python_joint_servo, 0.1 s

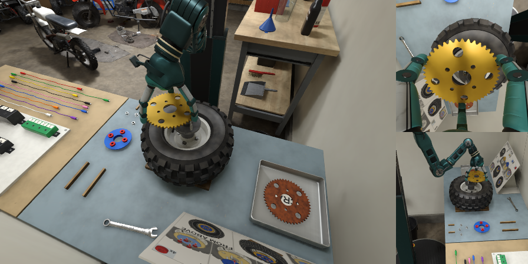R joints -12 11 120 -33 -102 -140, 448 15 255, 1 -1 -100, -72 69 -1, 142, tips 0 -81 153, 68 39 153, -69 40 153. Torso joints 835. Base. Camera 811 174 615, -63 -13 -77, -22 98 1
arm.servo_j([-0.204, 0.195, 2.088, -0.582, -1.789, -2.444])
arm.gripper.move(0.142)
arm.move_thumb(0.000, -0.081, 0.153)
arm.move_index(0.068, 0.039, 0.153)
arm.move_middle(-0.069, 0.040, 0.153)
torso.move(0.835)
base.move(0.000, 0.000, 0.000)

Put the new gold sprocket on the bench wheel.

arm.servo_j([-0.302, 0.171, 2.119, -0.628, -1.843, -2.386])
arm.gripper.move(0.127)
arm.move_thumb(0.001, -0.056, 0.157)
arm.move_index(0.035, 0.023, 0.156)
arm.move_middle(-0.030, 0.025, 0.156)
